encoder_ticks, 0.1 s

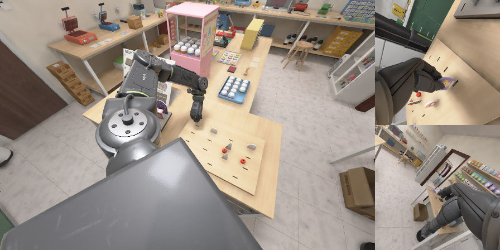R joints 12 103 14 123 78 -57 44, 480 -350 1312, 38 0 -92, 92 0 38, 81, tips 13 -10 103, 18 89 104, 3 90 105, -11 90 102, -24 88 86. L joints 81 70 -114 77 124 -78 -163, 394 419 902, 23 -21 -95, 87 48 10, 0, tips 13 -33 105, 20 -47 106, 6 -44 106, -8 -34 52, -18 -33 48. Torso joints 813. Base. Head 57 54. Camera 93 62 1474, 32 50 -81, 84 -55 0
2187,3222,2212,3448,2936,1399,2546,81,13,-10,103,18,89,104,3,90,105,-11,90,102,-24,88,86,2964,2849,752,2930,3462,1155,192,0,13,-33,105,20,-47,106,6,-44,106,-8,-34,52,-18,-33,48,813,0,0,2048,2696,2657

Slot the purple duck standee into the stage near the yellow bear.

2187,3222,2212,3448,2936,1399,2546,81,13,-10,103,18,89,104,3,90,105,-11,90,102,-24,88,86,2974,2858,757,2941,3458,1144,201,0,13,-41,102,19,-43,105,5,-40,104,-8,-34,51,-17,-33,47,813,0,0,2048,2694,2657
